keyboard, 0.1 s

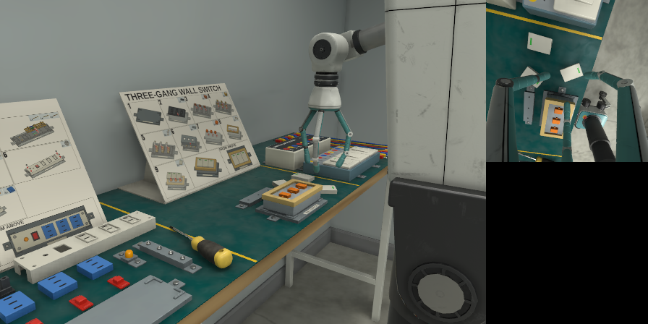R 208 278 979, 0 100 0, 59 0 -81, 81, tips 0 -47 199, 41 24 200, -41 24 200. Base. Camera 359, 0 27 96, 100 -1 0

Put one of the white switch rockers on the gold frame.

> d3 f4 w5 e7 x1
